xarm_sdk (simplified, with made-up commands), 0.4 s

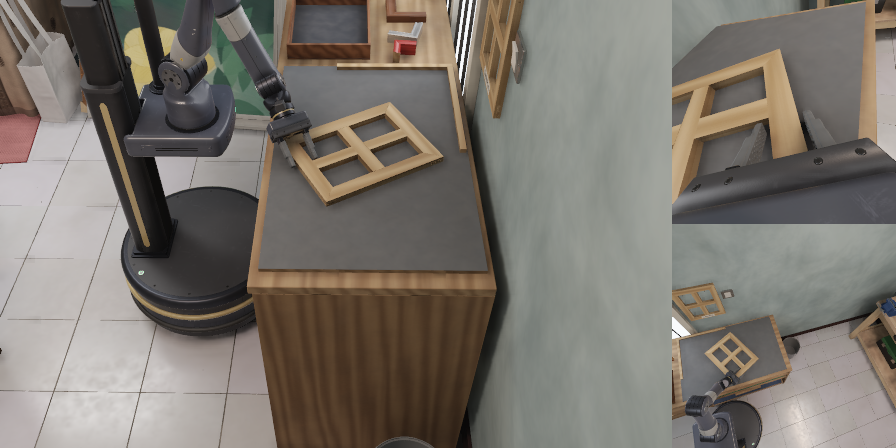R 416 -266 29, 41 -71 -58, -87 -49 -1, 56. Base. Camera 550 -1663 1253, -2 69 -73, 100 2 -1
arm.set_servo_cartesian([416.0, -265.8, 28.5, -179.1, -54.8, -61.2])
arm.set_gripper_position(430)
base.move(0.0, 0.0, 0.0)

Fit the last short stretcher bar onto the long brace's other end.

arm.set_servo_cartesian([414.3, -266.2, 33.5, -179.0, -54.8, -61.2])
base.move(-0.1, -0.2, 0.0)
